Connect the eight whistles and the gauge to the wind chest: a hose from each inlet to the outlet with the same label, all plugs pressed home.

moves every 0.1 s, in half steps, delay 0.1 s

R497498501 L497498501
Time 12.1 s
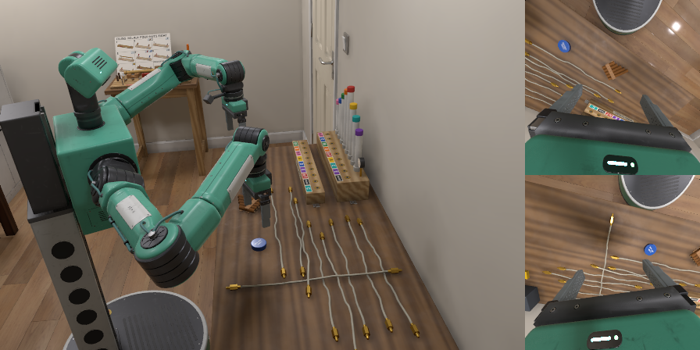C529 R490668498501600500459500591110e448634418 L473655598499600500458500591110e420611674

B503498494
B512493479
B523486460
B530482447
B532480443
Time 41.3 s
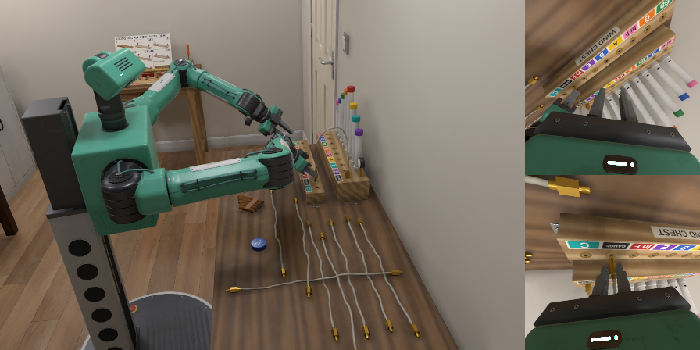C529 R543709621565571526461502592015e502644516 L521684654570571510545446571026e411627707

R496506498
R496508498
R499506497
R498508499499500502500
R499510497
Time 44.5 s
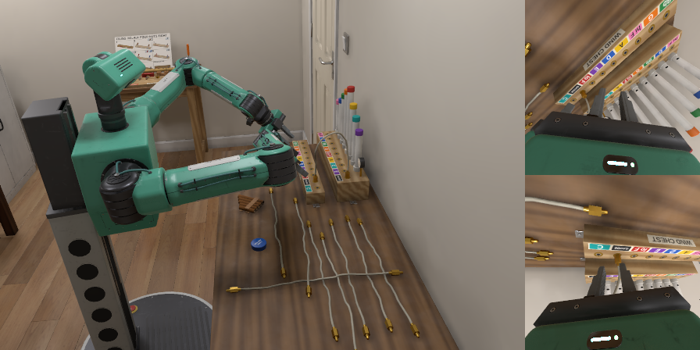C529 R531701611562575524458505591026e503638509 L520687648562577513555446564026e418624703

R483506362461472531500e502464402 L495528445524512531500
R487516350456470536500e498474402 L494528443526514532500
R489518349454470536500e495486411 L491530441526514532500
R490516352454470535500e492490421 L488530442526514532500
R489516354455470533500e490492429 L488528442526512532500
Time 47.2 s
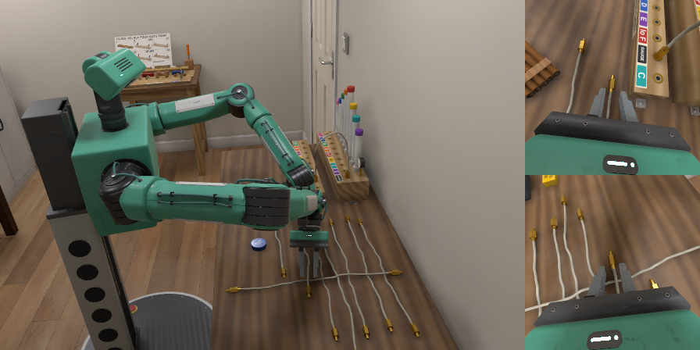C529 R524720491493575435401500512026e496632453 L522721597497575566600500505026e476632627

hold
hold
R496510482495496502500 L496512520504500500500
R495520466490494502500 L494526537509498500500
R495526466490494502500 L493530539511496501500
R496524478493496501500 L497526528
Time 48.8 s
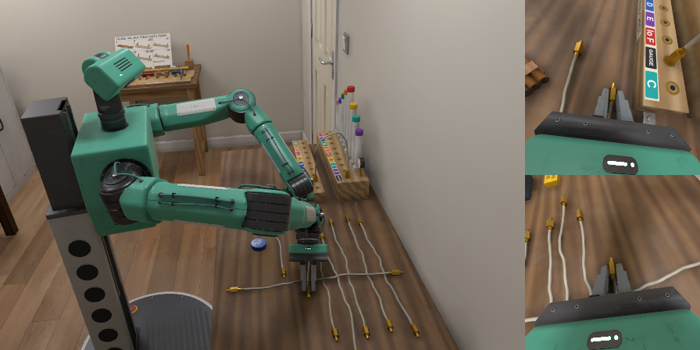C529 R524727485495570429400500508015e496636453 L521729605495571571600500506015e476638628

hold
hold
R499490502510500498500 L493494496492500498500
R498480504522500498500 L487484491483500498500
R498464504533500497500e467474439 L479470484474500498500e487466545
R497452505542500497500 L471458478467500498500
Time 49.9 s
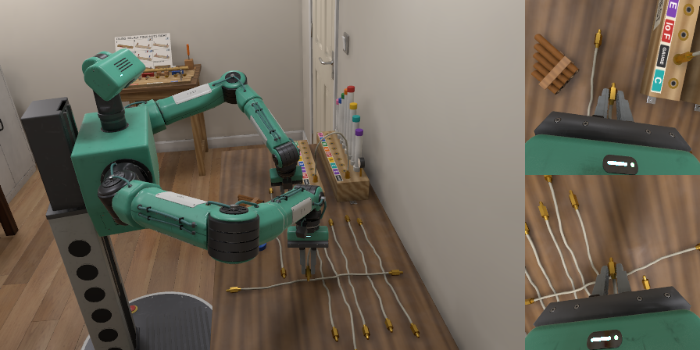C529 R524711488499597476400501509015e479630427 L512715597499594534600499507015e469627650

R494460596537522486500 L500446521454486489500e444494602
R493470612531528485500e519490524 L505456546460478486500
R492476618526530485500 L508462566465470481500
R491480620522530484500 L512466579468464479500
R490480617522530484500 L516466585468462479500
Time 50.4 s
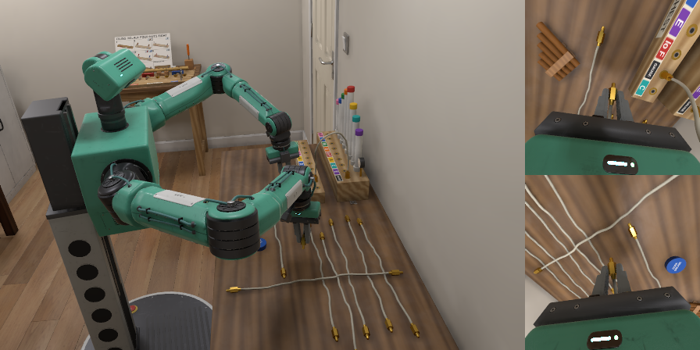C529 R523703515510599504406509532015e480629428 L513703607510600498596491527015e453626676

R492480613522530484500e540488557 L517466588469460477500e411514586
R494480610522530484500e541486564 L515466592469460477500
R495480608522528484500e540490569 L514464593469460477500
R494480605521528486500e538492570 L514464593469458477500
R494480601521528486500 L510462592467456476500
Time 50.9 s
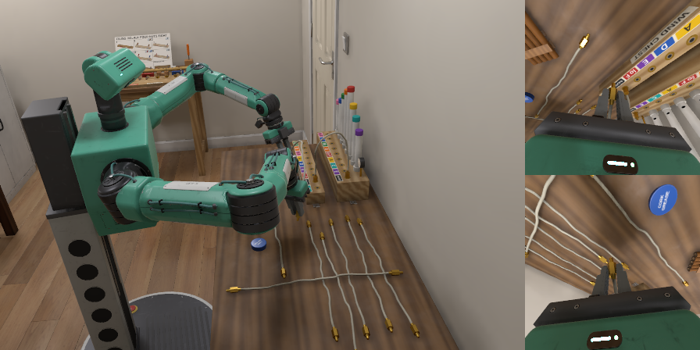C529 R521698544527595518419512557015e490626443 L518694630534592479577486562015e430630698

R495480599519528485500 L508460592466456475500
R494480596519526485500 L511460590466460475500
R494482592518526487500 L524468578469464477500
R496482588518526487500e526500584 L564484545475482482500e502514501
R497482587518526487500e523502585 L606500509481500488500
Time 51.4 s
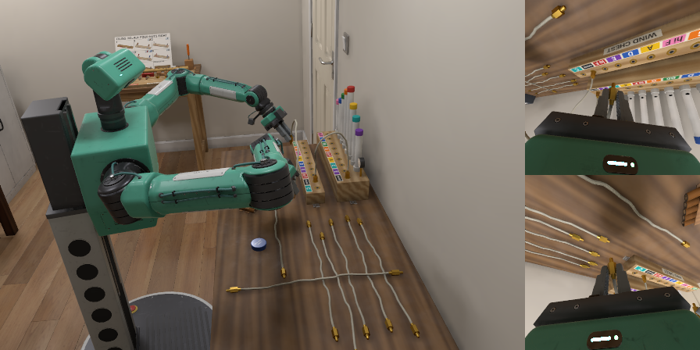C529 R520693570543587524437510577015e498625463 L522686653560575472547495588015e407637710

R500482586518524487500e519504587 L631516474490516493500
R498484580518524487500e515508587 L634526453497526496500
R500486577517522489500e511508583 L629528437501528498500
R505490573515518490500e507512576 L618528422503526499500
R513496561511514492500e505514564 L596530404503518499500
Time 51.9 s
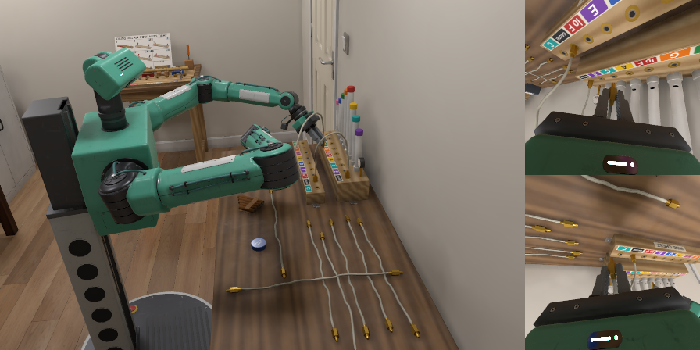C529 R520690592557578526455503589015e503626486 L555692645557570457562499579015e432643698

R518504551508510493500e503518554 L573534392500510500500
R521506534506506497500e502516535 L545534406
R517508520 L523532431501502498500
R510504507501500498500 L506522463
hold
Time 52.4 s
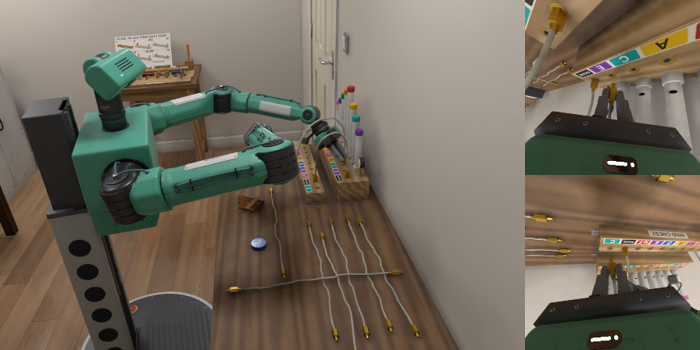C529 R525691602562574527461499592015e503629498 L570701624554570453567498574015e452649680

hold
hold
hold
hold
R500500496 L499496493
hold
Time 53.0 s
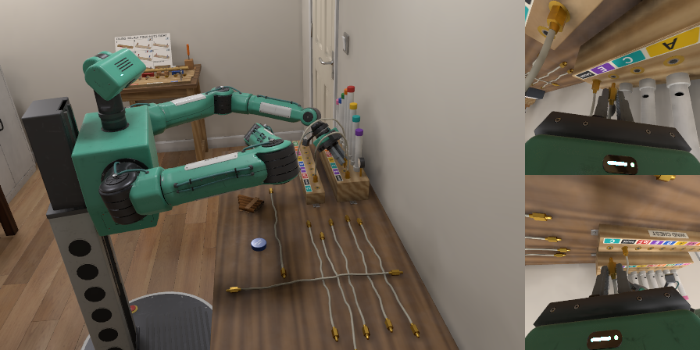C529 R525692602562574527461500592015e503629498 L570701624554570453567498574015e453650680

hold
hold
hold
L496506500
L494516499
L496516500
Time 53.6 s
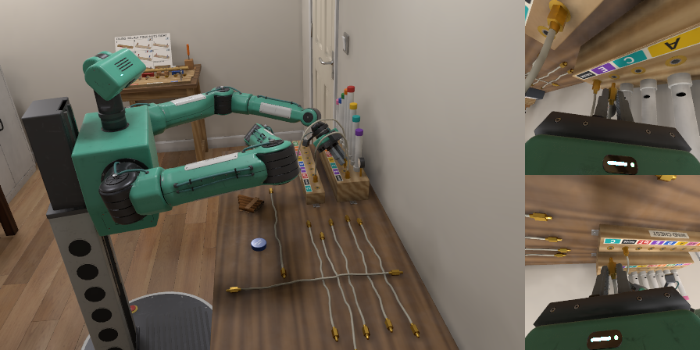C529 R525692602562574527461500592015e503629498 L570702623554570453567498574015e453650679

L496510498
L498506499
L496506498
L498508499
L497512496501500503500
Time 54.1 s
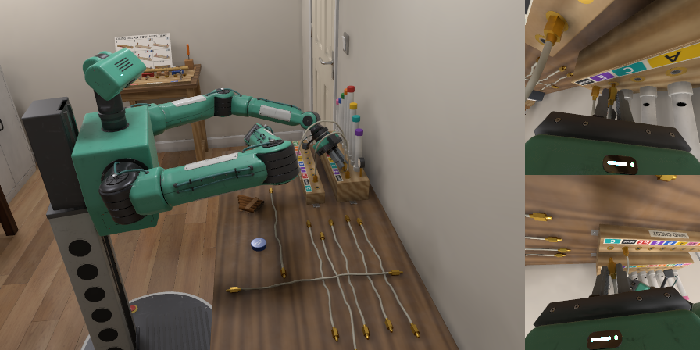C529 R525692602562574527461500592015e503629498 L570705623554570453567498574015e453652679

hold
L496512498
hold
hold
L496522498503500504500
L496532498504500505500
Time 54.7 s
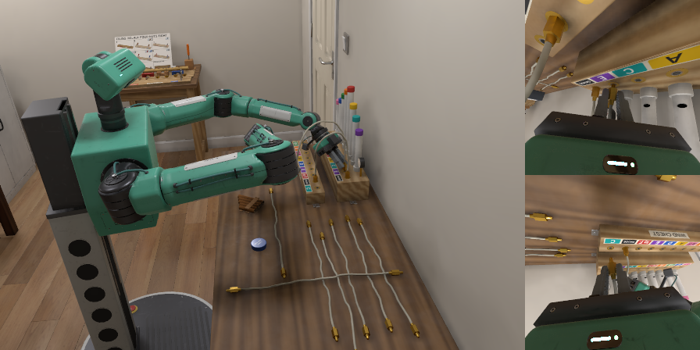C529 R525692602562574527461500592015e503629498 L570705623554570453567498574015e453653679

L496538500506500506500
L496540500
L496542500
hold
hold
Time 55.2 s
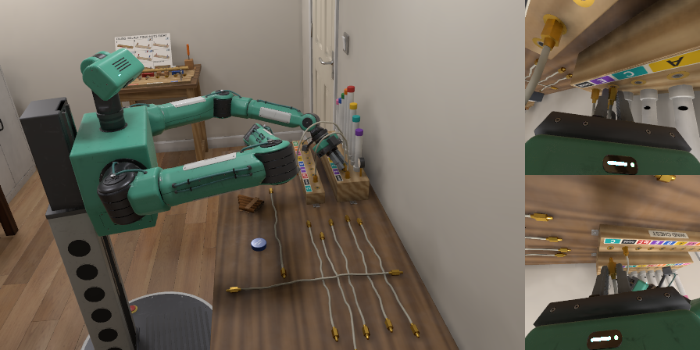C529 R525691602562574527461500592015e504629498 L570707623555569453567497574015e453654679

hold
L497524501502500505500
L498510499499500502500
L498502499e505496496
L498498499502500501510
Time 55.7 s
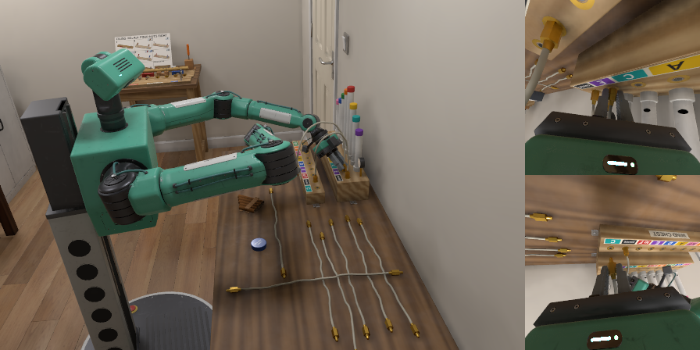C529 R525692602562574527461500592015e503629498 L570707623554569452567499574015e453655679

L498496499502500501509
hold
L496496498
L496494498
L497482496
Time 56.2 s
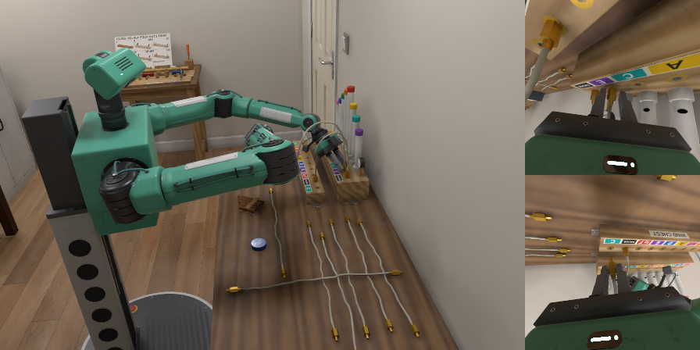C529 R525692602562574527461500592015e504629498 L570707623554570453567499574024e453653679

L501468494
L505468491
L505478491
L501490494
L499496497500500500483
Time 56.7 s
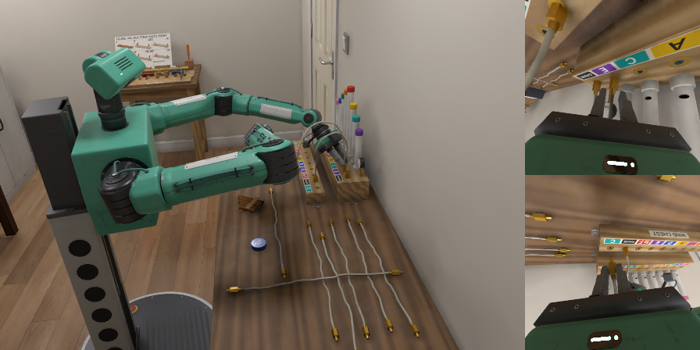C529 R525692602562574527461500592015e504629498 L571702622554570453567499574024e454651679

hold
hold
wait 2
L498504499
L498510499502500501500
L498520499
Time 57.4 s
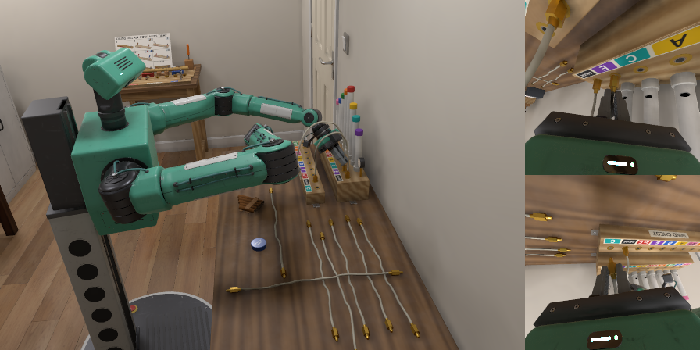C529 R525692602562574527461500592015e504629498 L571702622554569452567499574008e454651678

L498528499504500502500
L498538499504500505500
L498542499
L498544499503500506500
L498548499
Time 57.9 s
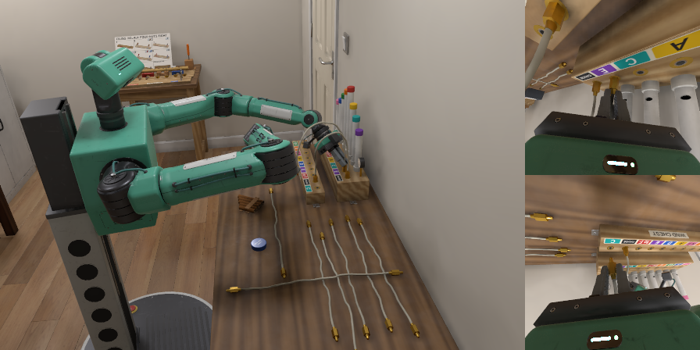C529 R525691602562574527461500592015e504629498 L571703622554570453567498574008e454652678

L497548501505500507500
R503500499
hold
hold
L496530498502500505500e503504495
L496514498501502503500e501500498
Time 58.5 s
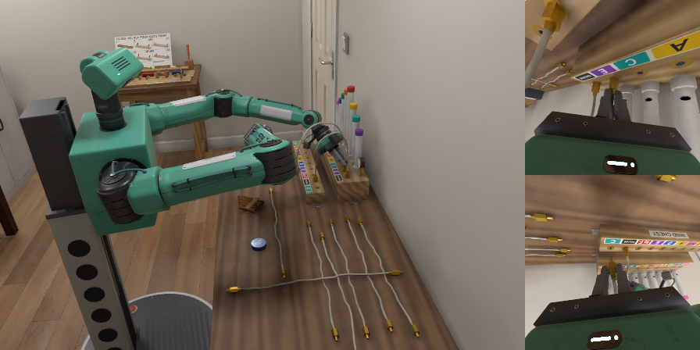C529 R525691602562574527461500592015e504629498 L571703622555569453567498575008e454653677

L496506498501502503500e501498498
L496502498502500501517
L496500498
hold
L499496497502500501500
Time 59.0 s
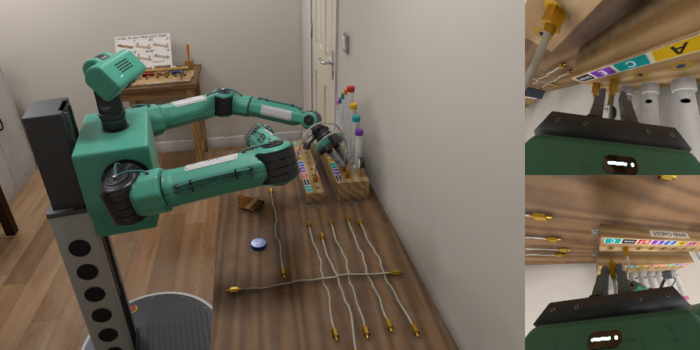C529 R526692602562574527461500592015e503629498 L571704622554569452567498574025e454652679

R496498498 L495494502
L479490518501498503500
L465486540503492504500
L473484560512478499500
L490486570521464495500
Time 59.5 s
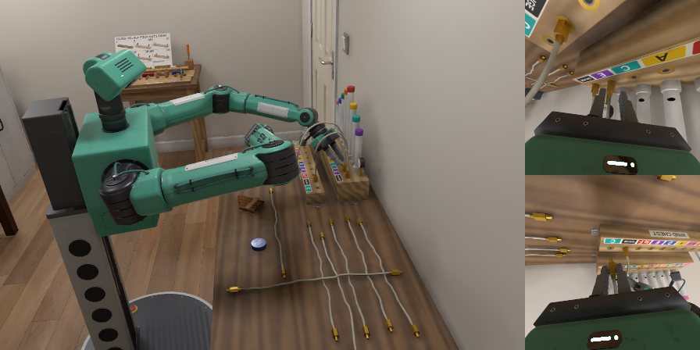C529 R525692602562574527461500592015e503629498 L567702628555571456564498577025e451650682

L500490572526454493500e494424503
L501490575527450492500
L499486583527450492500
L493484589529456493500
L477476599534480495500e479472514
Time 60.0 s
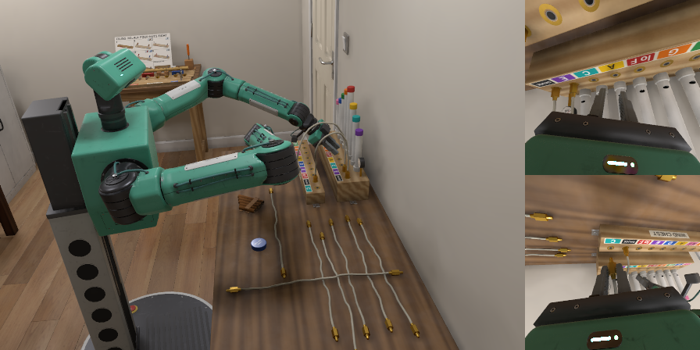C529 R525692602562574527461500592015e503629498 L567699648569572499528475593025e447633685

L453468602534504500500e454466535
L418464586526516502500
R498498504 L392466563519518503500
R502504526 L380470547514518503500
R508510554 L379470545514518503500e388490558
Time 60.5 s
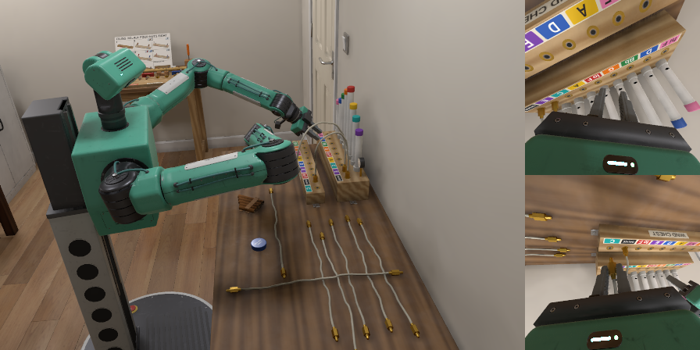C529 R525692603562574527461500592015e504629498 L548691670570570512532454583025e431625697

R511516585 L384472545514516503500
R513520609e484528607 L390472541512516502500e387522547
R515522621e476530618 L411476532510514503500e407530534
R516520619e469534619 L437482521506510501500
R522524600e468538599 L468490508
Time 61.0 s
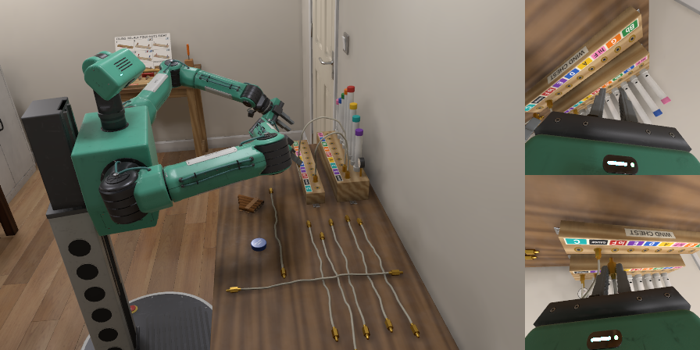C529 R529697629562574526461500592015e500635520 L522685681570570510544446572025e400628710

R530526575e471540575 L489496499502502501500
R539530550e476538558
R542530531
R542530520
R534524513
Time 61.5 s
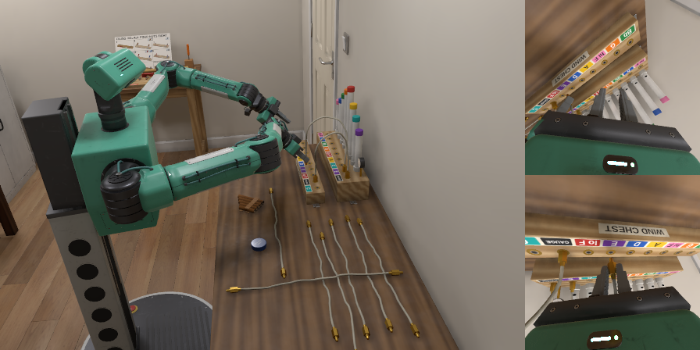C529 R538704645562574526461500592015e494643538 L519684681570571510545446571025e396629711

R520514506
hold
hold
hold
hold
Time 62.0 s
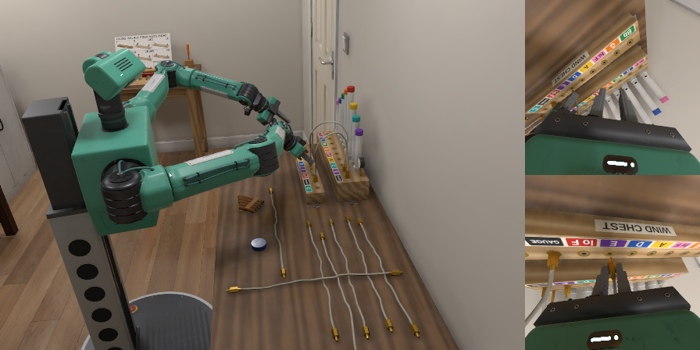C529 R542707646562574527461500592015e492647541 L519684681570571510545446571025e396629711

R499498497
R499500497501500503500
R502506496500500504500
R504510497
R501508498
R499506497
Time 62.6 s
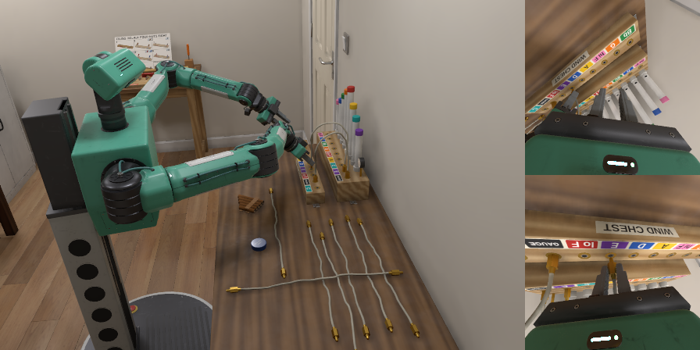C529 R543709646561575526461499592015e492648541 L519684681570571510545446571025e396629711

R497506496500500500500
R497508496499500502500
R496510498
R496510498499500502500
hold
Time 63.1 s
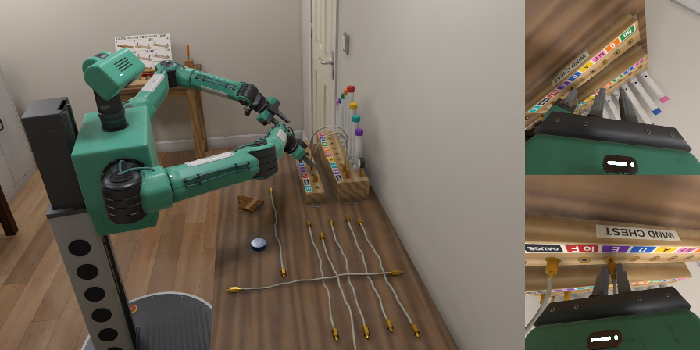C529 R543711646561575526461499592015e492650542 L519684681570571510545446571025e396629711

R499508497
hold
hold
R497516496498500504500
R497526496
